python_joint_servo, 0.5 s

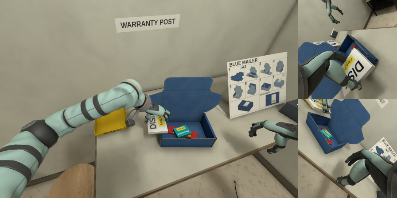R joints 18 91 -3 127 97 -68 43, 440 -319 143, 0 0 -100, 93 38 0, 48, tips 12 9 105, 18 70 105, 3 70 105. L joints 68 43 -45 107 91 -83 12, 512 35 120, 23 6 -97, -23 97 0, 72, tips 14 3 105, 17 -82 106, 3 -83 105. Torso joints 209. Base. Head 8 30. Camera 172 11 520, 76 12 -64, 13 -99 -2
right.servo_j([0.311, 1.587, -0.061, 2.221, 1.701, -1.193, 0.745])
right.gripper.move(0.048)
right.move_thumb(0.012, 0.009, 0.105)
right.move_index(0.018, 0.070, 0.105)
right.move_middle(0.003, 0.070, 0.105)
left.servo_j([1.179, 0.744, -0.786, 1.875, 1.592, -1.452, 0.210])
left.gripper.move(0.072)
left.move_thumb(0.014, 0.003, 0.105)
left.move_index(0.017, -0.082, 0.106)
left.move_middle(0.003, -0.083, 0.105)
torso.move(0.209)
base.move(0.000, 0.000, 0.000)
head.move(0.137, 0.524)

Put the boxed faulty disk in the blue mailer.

right.servo_j([0.311, 1.588, -0.059, 2.222, 1.702, -1.192, 0.746])
right.move_index(0.017, 0.069, 0.105)
left.servo_j([1.292, 0.436, -0.860, 1.558, 1.502, -1.406, 0.095])
left.gripper.move(0.057)
left.move_thumb(0.013, -0.018, 0.106)
left.move_index(0.017, -0.068, 0.107)
left.move_middle(0.004, -0.075, 0.106)
head.move(0.135, 0.524)
